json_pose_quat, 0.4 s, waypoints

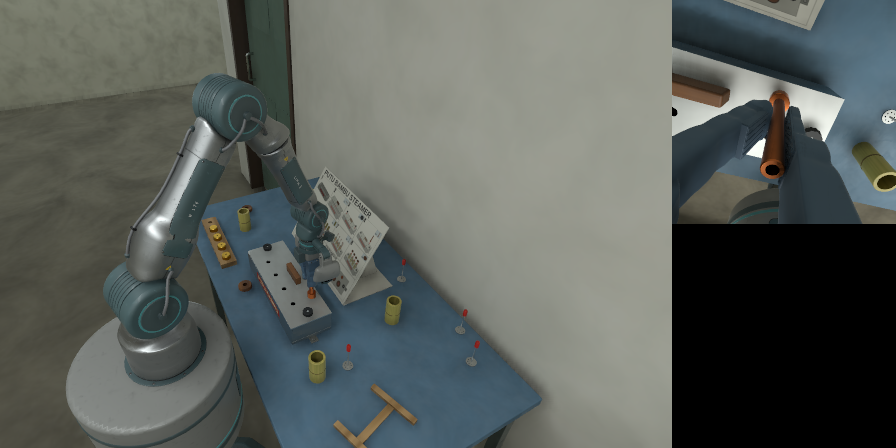R 449 124 145, 0 0 -100, 0 -100 0, 13. Base. Camera 87 -681 1009, 38 70 -60, 88 -47 1
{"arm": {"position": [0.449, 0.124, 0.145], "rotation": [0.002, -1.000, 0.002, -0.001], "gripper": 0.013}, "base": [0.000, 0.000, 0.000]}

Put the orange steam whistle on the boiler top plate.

{"arm": {"position": [0.447, 0.125, 0.141], "rotation": [0.001, -0.984, 0.179, -0.001], "gripper": 0.000}, "base": [0.000, -0.001, 0.000]}
